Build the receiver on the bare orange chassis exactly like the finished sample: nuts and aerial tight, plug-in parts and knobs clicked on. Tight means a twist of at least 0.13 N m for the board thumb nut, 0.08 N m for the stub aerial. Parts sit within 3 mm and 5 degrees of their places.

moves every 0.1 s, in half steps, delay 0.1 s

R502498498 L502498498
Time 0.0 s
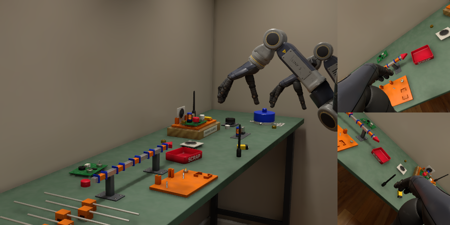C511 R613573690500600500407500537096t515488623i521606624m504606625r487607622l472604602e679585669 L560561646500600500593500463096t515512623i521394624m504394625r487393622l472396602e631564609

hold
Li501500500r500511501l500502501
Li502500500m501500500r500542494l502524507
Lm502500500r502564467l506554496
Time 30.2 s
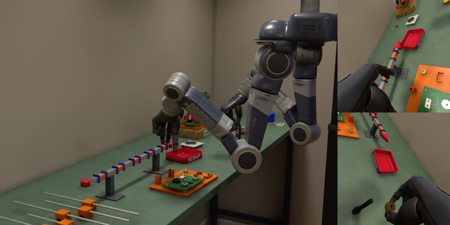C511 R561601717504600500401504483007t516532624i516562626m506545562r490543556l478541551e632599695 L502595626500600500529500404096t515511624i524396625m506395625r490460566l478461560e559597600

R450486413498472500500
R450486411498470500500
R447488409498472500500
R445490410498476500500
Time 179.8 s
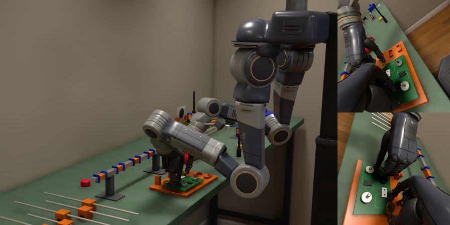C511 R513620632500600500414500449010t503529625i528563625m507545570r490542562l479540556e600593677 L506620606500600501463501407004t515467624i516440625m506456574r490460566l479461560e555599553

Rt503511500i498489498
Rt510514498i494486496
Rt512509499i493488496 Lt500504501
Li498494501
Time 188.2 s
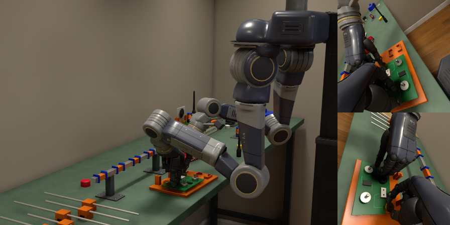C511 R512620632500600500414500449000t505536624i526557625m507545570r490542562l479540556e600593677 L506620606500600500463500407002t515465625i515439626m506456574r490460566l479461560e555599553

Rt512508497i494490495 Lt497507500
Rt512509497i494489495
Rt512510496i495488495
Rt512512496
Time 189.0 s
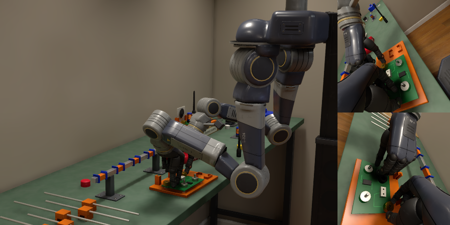C511 R512620632500600500414500449010t515529625i515562625m507545570r490542562l479540556e600593677 L506620606500600501463501407004t515467624i516440625m506456574r490460566l479461560e556599553

Rt498496500i503504500
Rt490500500i508501500
Rt485505500i513496500
Rt486508500i513493500
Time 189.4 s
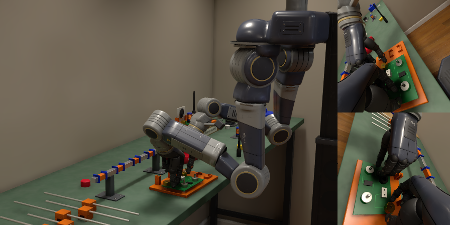C511 R513620631500600500414500449013t507526625i523565625m507545570r490542562l479540556e600593677 L506620606500600501463501407004t515467624i516440625m506456574r490460566l479461560e556599553

Rt494509500i507492500
Rt503511499i498489498 Lt497504501
Rt510513498i493486496
Rt512508499i493488496 Li499493502
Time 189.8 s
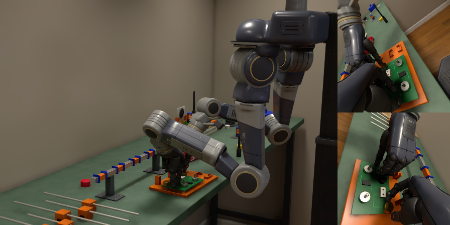C511 R512620632500600500414500449000t503538624i528557625m507545570r490542562l479540556e600593677 L506620606500600501463501407004t515467624i516440625m506456574r490460566l479461560e556599553

Rt511506500
Rt511506499i495490496
Rt512507499i495490496
Rt512508497i495490495
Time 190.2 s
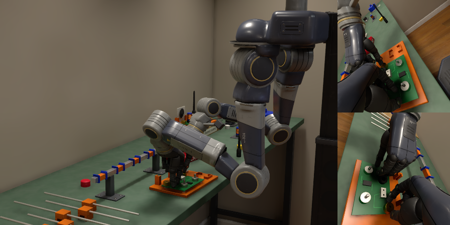C511 R512620632500600500414500449001t505536624i525558626m507545570r490542562l479540556e600593677 L506620606500600501463501407004t515467624i516440626m506456574r490460566l479461560e556599553

Rt513509497i495489495
Rt512510496i495488495
Rt512511496 Lt497503501i499492501
hold
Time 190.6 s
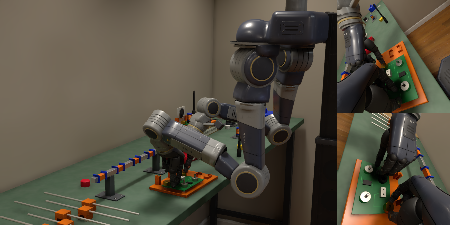C511 R512620632500600500414500449006t511532624i517560625m507545570r490542562l479540556e600593677 L506620606500600501463501407004t515467624i516440626m506456574r490460566l479461560e556599553

Rt506513496
Rt504507498i500493498
Rt504498500i499502500
Rt504494500i498506500 Li499494502
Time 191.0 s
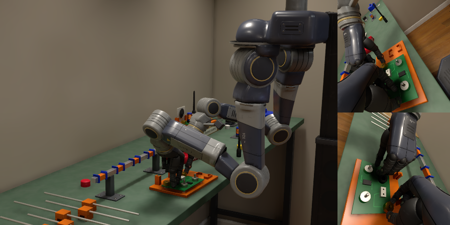C511 R512620632500600500414500449008t512530624i516561625m507545570r490542562l479540556e600593677 L506620606500600501463501407003t515466624i515439625m506456574r490460566l479461560e555599553

Lt497505502
hold
Rt500498500i500502500 Lt497505501
Rt499499500 Lt497506501i499495501
Rt500501500
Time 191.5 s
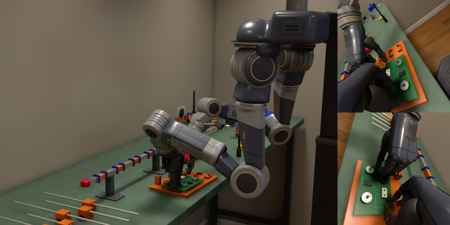C511 R513620631500600500414500449015t516525624i515566625m507545570r490542562l479540556e600593677 L506620606499600501463501407003t515466625i515439626m506456574r490460566l479461560e555599553

Rt500501500m500500502r500500502l500500501 Lt497506501
Rt500501500i500501500m500499504r500498504l500500502
Rt499500500i500502500 Lt497507501
R500500500
R502500500500502500500l500499501
hold
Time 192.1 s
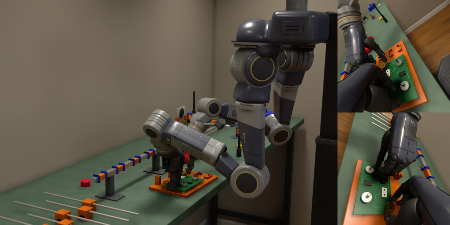C511 R513620632500600500414500449015t515526624i515568625m507543574r490540566l479540558e600594677 L506620606500600501463501407003t515466624i515439625m506456574r490460566l479461560e555599553

hold
Rt500501500l500500501 Lt497507501
Rt500505500i500496500 Li499495502
hold
Rt500505500
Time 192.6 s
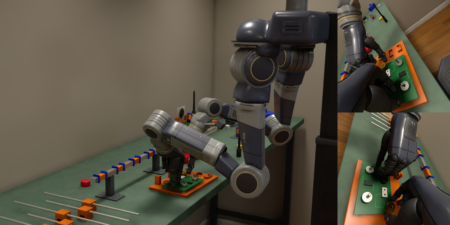C511 R513620631500600500414500450012t515528624i515567625m507543574r490540566l478539560e600594677 L506620606500600501463501407004t515467624i516440626m506456574r490460566l479461560e555599553

Rt500502500i500496500
Rt500499500i500496500
Ri500496500 Li499493501
Rt500505499i500497499 Lt499504501
Rt501511497i501493497m500500498r500501498l501500498 Lt499503501
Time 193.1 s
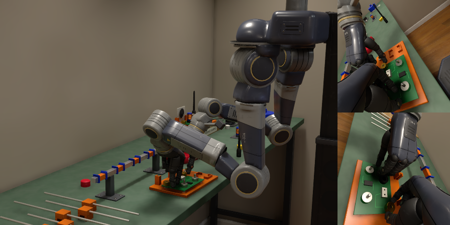C511 R513620631500600500414500450010t515529625i515563626m507543574r490540566l478540560e600594677 L506620606500600502463501407008t513471625i516440625m506456574r490460566l479461560e556599553

R500500500t501515496i502489496m500500497r500500497 Lt501497500
Rl501500497 Lt502495499
Rt501512497i502489497m500500497r500500497 Lt502495499i499493502
Rm500500497r500500497l501500498 L499526496t502496499
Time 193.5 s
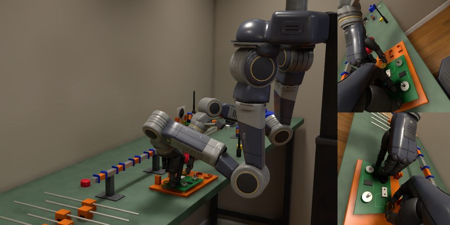C511 R513620632500600500414500450007t515531624i516563625m507544571r490540563l479540557e601594677 L506620607500600502463502407006t513470625i516440625m506456574r490460566l479461560e556599553

Rm500500497r500500497l500500498 Lt503495499i499493502
Rm500500497r500500497l500500498
Lt503494499i499492502
Rm500500497r500501497l500501498 Lt503493498
hold
Rm500500497l500501498 Lt503493498
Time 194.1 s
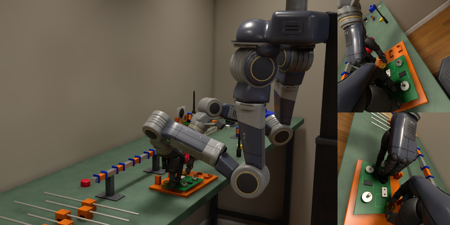C511 R513620632500600500414500450007t515531624i516563625m507544566r491540559l479540554e601594677 L506620606500600502463502407006t514469625i516440625m506456574r490460566l479461560e556599553

Rm500501498r499501498l500501498 Lt503492498
hold
Lt504491498
Rm500501499r500502499
Rt501515496i502486496m500500501r500500501 Lt504490498
Rt501505498i501495498l500500501
Rt500495500i500505500m500499503r500499502l500499502 Li498493502
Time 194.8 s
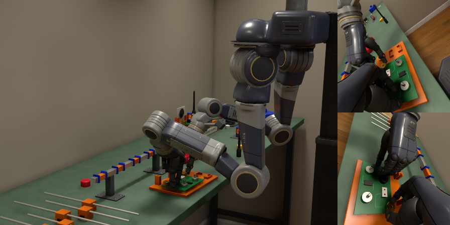C511 R513620632500600500414500450008t515531624i516562625m507545563r490542556l478541551e601594677 L506620606500600502463502407006t514469625i516439625m506456574r490460566l479461560e556599553

Rt498495500i502505500r500499502 Lt504490497
Rt493498500i507503500m500500503r500499503l501499502 Lt504489497
Rt488503500i511498500l501500502
Rt487507500i513494500m500500502r500500502 Li499494501
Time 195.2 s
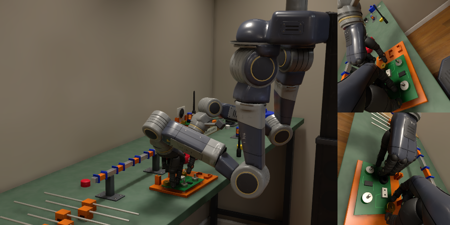C511 R513620631500600500414500450014t511527624i520567625m507544567r490540559l478540554e601594677 L506620606500600502463502407006t514468625i515439626m506456574r490460566l479461560e556599553

Rt491508500i508493500m500500502 Lt505489497
Rt500509500i501490499r500500501l500500501
Rt508512499i495486497 Lt505488496
Rt511513498i492483495m500500501r500500501l500500501
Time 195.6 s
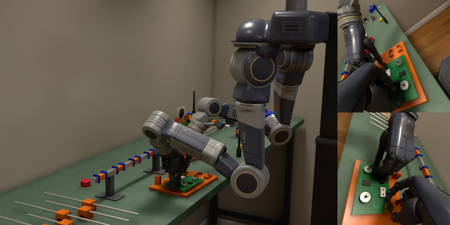C511 R512619632500600500413500450001t502536624i529560625m507544569r490540561l478541555e600594677 L506620606500600502463502407006t515468625i516439625m506456574r490460566l479461560e556599553

Rt511507499i494489496 Li498495502
Lt504487496
Rt512506499i495490496 Li498496502
R503502497500500498500t513507498r500500501 Li499496501
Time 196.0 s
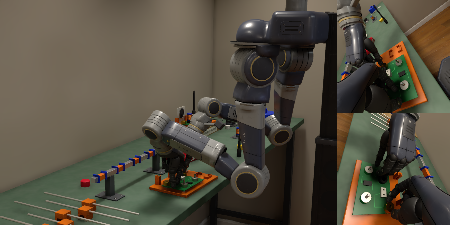C511 R513619632500600500413500450000t504538624i526558625m507544569r490541562l478541556e600594677 L506620606500600502463502407006t515468625i515439626m506456574r490460566l479461560e556599553

Rt513508497i494490495 Lt504486496
Rt514509496m500500501
Rt514510496i495488495
Rl501500501 Lt504486496
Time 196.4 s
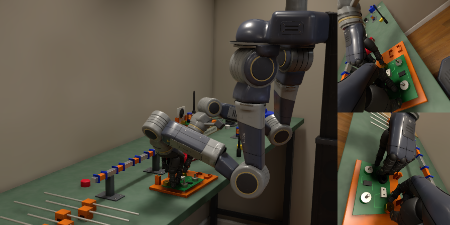C511 R513620632500600500413500450004t507534624i520561625m507544570r490541562l478541556e600594677 L506620606500600502463502407006t515468625i515439626m506456574r490460566l479461560e556599553

Rt512513496i498487496 Lt504485496i499497501
R503500495t507497501i498502500
Rt505494500i498505500
Li499498501
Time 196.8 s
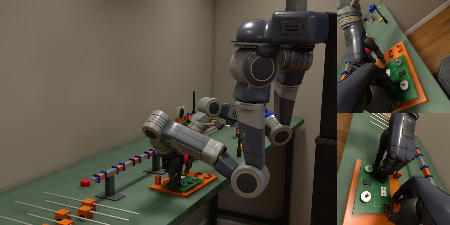C511 R513620632500600500413500450008t513531624i515563625m507544570r490541563l479541557e600594677 L506620606500600502463502407006t515468625i515439626m506456574r490460566l479461560e556599553

Rt497497500i504503500 Lt504484495
Rt489501500i510499500
Rt485505500i514495500
Rt487507500i512493500 Li499499501
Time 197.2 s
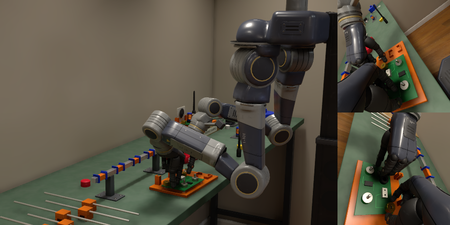C511 R513620631500600500413500450013t509527624i522566625m507544570r490541563l479541557e600594677 L506620606500600502463502407006t515468625i515438626m506456574r490460566l479461560e556599553

Rt496509500i505492499
Rt505512499i497488497
Rt511514498i493484495 Lt504483494i499499500
Rt512508499i494488496
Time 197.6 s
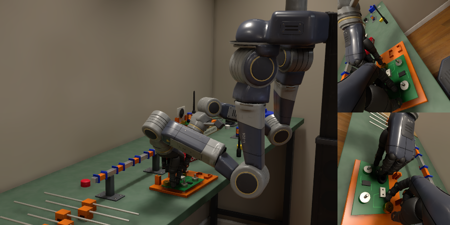C511 R512619632500600500413500451000t503538624i528559625m507544570r490541563l479541557e600594677 L506620606500600502463502407005t515468625i515439626m506456574r490460566l479461560e556599553

hold
Rt512506499i495490496
Rt512507498i494490496 Li500501500
Rt513507497 Lt505482494
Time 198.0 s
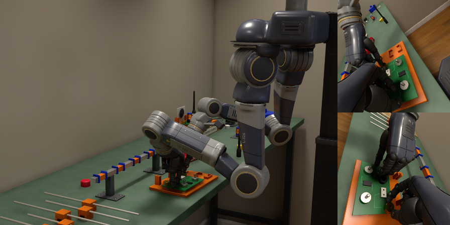C511 R513619632500600500413500450000t504538624i526558625m507544570r490541563l479541557e600594677 L506620606500600502463502407006t515468625i515438626m506456574r490460566l479461560e556599553

Rt514508497i494489495
Rt514510496i495489495
Rt514511496i496488495 Lt504482494i499502501
hold
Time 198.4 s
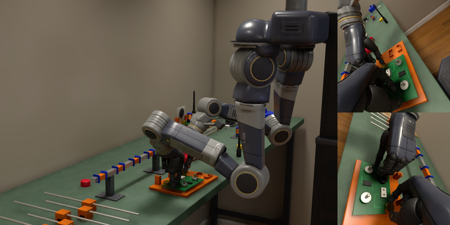C511 R513620632500600500413500450005t508533624i518561625m507544570r490541563l479541557e600594677 L506620606500600502463502407006t515468625i515438625m506456574r490460566l479461560e555599553

Rt507498500i498501500
Rt505496500i499504500 Li500502500
Rt504495500i499505500 Lt505480493
Rt500496500i502504500 Lt499506502
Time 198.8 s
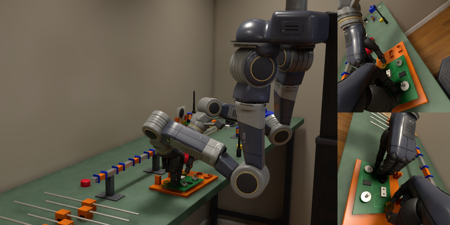C511 R513620632500600500413500450010t515529624i515565625m507544570r490541563l479541557e600594677 L506620607500600502463502407000t518453620i516442626m506456574r490460566l479461560e556599553

Rt492499500i508501500 Lt497512504i499498500
Rt486503500i512497500 Lt496513504i499497500
Rt485507500i513493500
Rt492508500i507492499 Lt499505501i499496501
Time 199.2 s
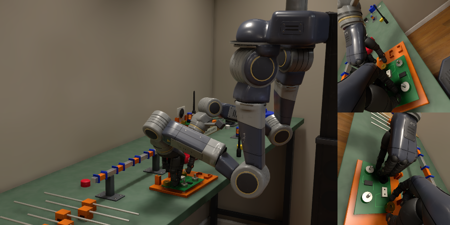C511 R513620632500600500413500450012t506528624i525565625m507544570r490541563l479541557e600594677 L506620607500600502463502407000t516462623i516442625m506456574r490460566l479461560e556599553

Rt501511500i500490499
Rt509513499i495487497 Lt498506502
Rt511513498i493485496 L498526492t498507502i499495502
Rt511506499i495489496 Lt498508502
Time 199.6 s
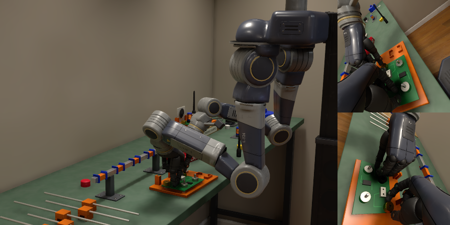C511 R513619632500600500413500450000t504539624i528558625m507544570r490541563l479541557e600594677 L506620607500600502463502407000t516462623i516442624m506456574r490460566l479461560e556599553

Ri495490496 Lt497509502i498495502
Rt512506498i495490495 Lt497510502i498494502
Rt513507498i494489495
Rt513508497i494489495 Lt497510503i498493502
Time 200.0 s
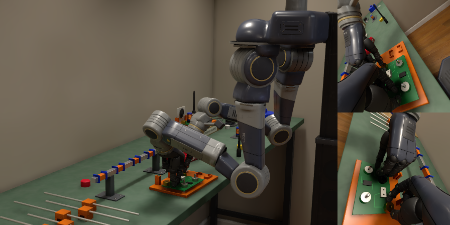C511 R513620632500600500413500450000t505537624i525560625m507544570r490541563l479541557e600594677 L506620607500600502463502407000t516464623i516442625m506456574r490460566l479461560e556599553

Rt513509497i494488495 Lt497511503
Rt513510496i495488495 Li498492502
Rt513511496 Lt497513502i498492502
Lt497514502
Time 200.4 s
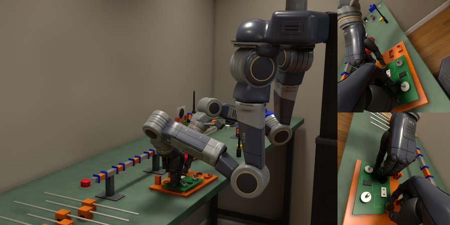C511 R513620632500600500413500450004t508534624i517562625m507544570r490541563l479541557e600594677 L506620607500600502463502407000t516463624i516441625m506456574r490460566l479461560e556599553

Rt508496501i498503500 Li498491502
Rt507493501i498506500 Lt496515503
Rt505493501i499505500 Li498490502
Rt496497500i505502500 Lt496516503i498489502
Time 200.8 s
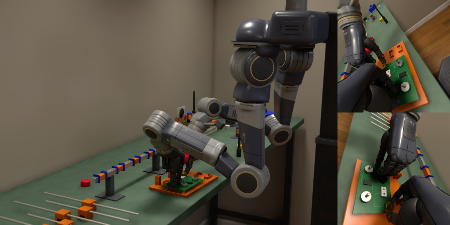C511 R513620632500600499413500450011t515529625i515565625m507544570r490541563l479541557e600594677 L506620607500600502463502407000t516463624i516442625m506456574r490460566l479461560e556599553

Rt488502500i511498500
Rt485506500i514494500 Lt496518502i498489502
Rt489508500i510493500 Lt496519502
Rt498509499i503491499 Lt496520503
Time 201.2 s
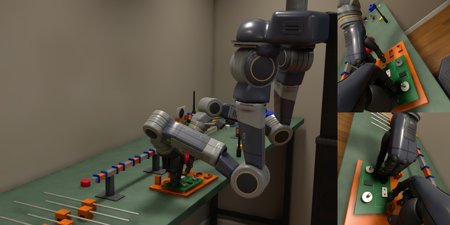C511 R513620632500600500413500450009t503530625i527564625m507544570r490541563l479541557e600594677 L506620607500600501463501407000t516463624i516441625m506456574r490460566l479461560e556599553

Rt507512499i497489498 Li498488503
Rt511514498i493485496 Lt495520503
Rt511507499i494488496 Lt495521503i497487503
Li497486503
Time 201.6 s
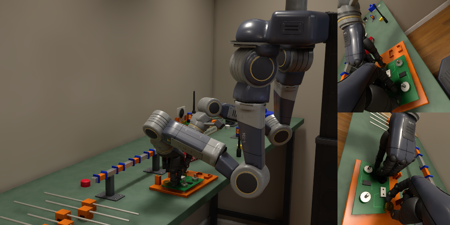C511 R513619632500600500413500450000t504539624i527558626m507544570r490541563l479541557e600594677 L506620607500600502463501407000t516464624i516442625m506456574r490460566l479461560e556599553

Rt511506498i495490495 Lt495522503
Rt512507498i494489495 Lt495523503i497485503
Rt513507497i494489495
Rt513508497i494489495 Lt495524503i497484503
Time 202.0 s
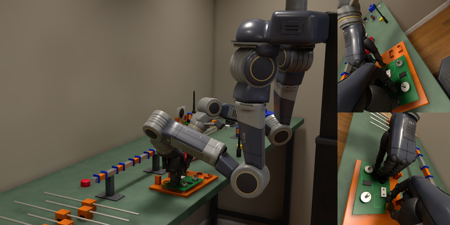C511 R513620632500600499413500450000t505538623i524560625m507544570r490541563l479541557e600594677 L506620607500600502463502407000t516464624i516442625m506456574r490460566l479461560e556599553

Rt514509497i495488495 Li497483503
Rt514510497 L498528492t494525502
Rt514511497i498487496 Li497482502
Rt510508497i500489496 L498526492t494526502i497481502
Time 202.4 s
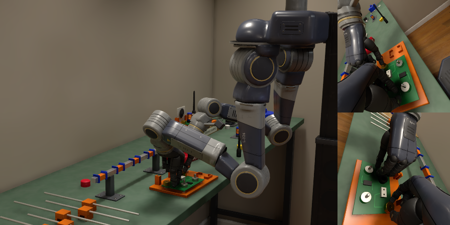C511 R513620632500600500413500450002t508536623i517561625m507544570r490541563l479541557e600594677 L506620607500600502463502407000t515465624i516442625m506456574r490460566l479461560e556599553

Rt508500500i499496499
Rt508492501i499505500 Lt498516502
Rt509491501i499507500 Lt503487499
Rt507493501 Lt505480498
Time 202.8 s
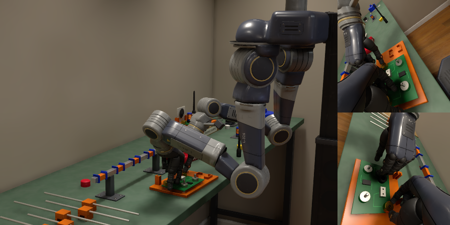C511 R513620632500600500413500450009t512530624i515563625m507544570r490541563l479541557e600594677 L506620606500600502463502407026t510488626i515437625m506456574r490460566l479461560e556599553

Lt504482498
Rt499499500 L500526500i498487503
Ri501500500 Lt501496500i498488503
Ri500499500m500500501r500500501
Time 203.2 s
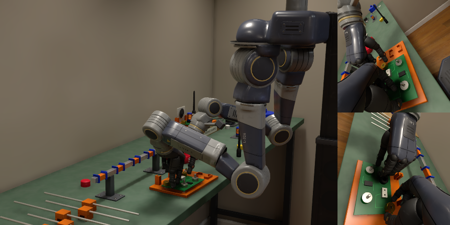C511 R513620631500600500413500450015t516526624i515568625m507544570r490541563l479541557e600594677 L506620606500600502463502407007t514469625i515438626m506456574r490460566l479461560e556599553

Ri500500501m499499503r500500502l500500501 Lt501497500i498488502
Rm499499504l500500502 Lt501497499
R498502500500498500500t500501500r500500502l500498503 Li498489501
R498500500500486500500t500499501r500500502l500499501 Lt501497499
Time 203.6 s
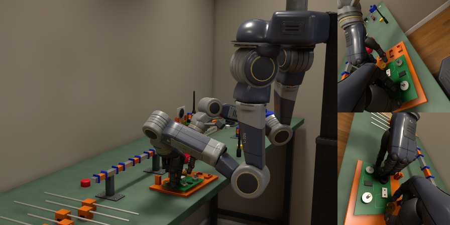C511 R513620631500600500413500450014t516526624i515568626m506543574r490541565l479540558e600594677 L506620606500600502463502407006t514468625i515438626m506456574r490460566l479461560e556599553

R498500502500474500500l500499501 Lt501496499
R498502502500470500500 Li498490501
R500502500500470500500 Li498491502
R500500500500482500500 Lt501495499
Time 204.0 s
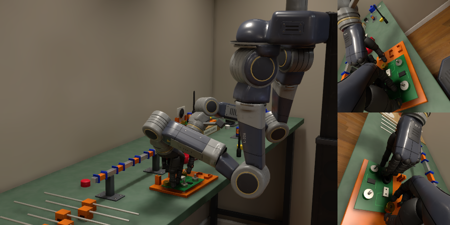C511 R513620631500600500424500435015t515525625i515568626m506543574r490540566l479539560e597590683 L506620606500600502463502407007t514469625i515437625m506456574r490460566l479461560e556599553

Lt502495499
Lt502494499i499492502
hold
Rt500506500i500495500 Lt502493499
Rt500507500i500494500 Lt502493498i498492502
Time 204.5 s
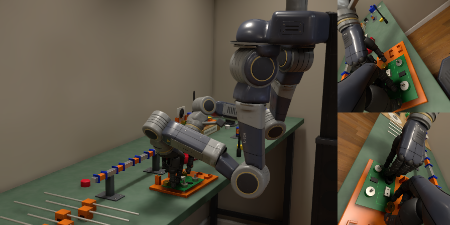C511 R513620631500600500428500431014t516526625i515567626m506543574r490540566l479539560e596590684 L506620606500600502463502407007t515469625i515438626m506456574r490460566l479461560e556599553

Rt499507500i500494500 Li498493502
Rt499507499i500493499 Lt502492498
Rt501512496i502488496m500500499r500500499l500500499
Rt503523491i504477491m500500497r500500497l501500497 Lt502491497i499493501
Rt504532486i506469485 Li499494501
Ri505470486m500500497r500500497
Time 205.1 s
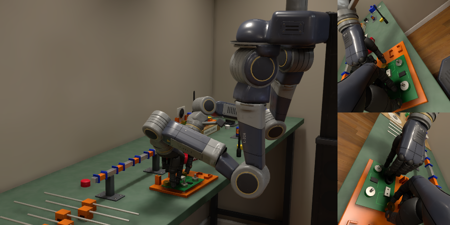C511 R513620631500600500428500431006t515532624i516562626m506543573r490540564l479539558e596590683 L506620606500600502463502407007t515469625i515438626m506456574r490460566l479461560e556599553

Ri505470486m500500497r500500497l501500497 Lt503490497
Rm500500497 Li499495501
Rm500500497r500500497 Lt503489497
Rm500500497r500500497l500500498 Li499496501
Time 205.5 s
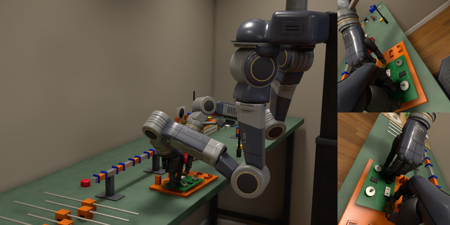C511 R513620631500600500428500431006t515532624i516562625m506544569r490540561l479539555e596590683 L506620606500600502463502407007t515469624i515438626m506456574r490460566l479461560e556599553

R498500500500504500500 Lt503488497
R498500500500510500500m500500497r500501497l500501498
R500500500500512500500 Li499497501
R500500500500512500500t505531486m500500497l500501499 Lt503487497
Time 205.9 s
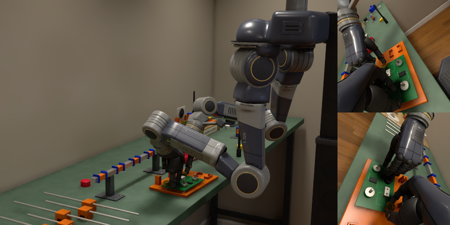C511 R513620631500600500424500435006t514532624i516562625m506544566r491541558l479540552e598591682 L506620606500600502463502407007t515469625i515438626m506456574r490460566l479461560e556599553

R498500500500512500500 Li499498501
R498500500500512498500m500501498r499501499l500501499
R498500500500514498500 Lt503487497
R498500500500512500500 Lt503486496i499499501
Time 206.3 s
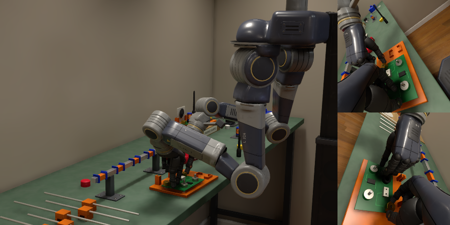C511 R513620631501600499418500443006t513532624i517562625m506544563r490542557l479541551e599593679 L506620606500600502463502407006t515468625i515438626m506456574r490460566l479461560e556599553

hold
R498500500502504500500t509531487r500502499l500501500 Li500500501
hold
R498500500500500500500 Lt504485495i499500500
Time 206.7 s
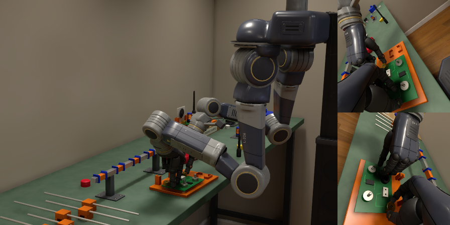C511 R513620631501600500416500446006t513532624i517562626m506545563r490543556l478542551e600593678 L506620606500600503463502407006t515468625i515438626m506456574r490460566l479461560e556599553

Li500500499
hold
Lt504484495i500501500
R498500500500502500500t510531486 Li500502500
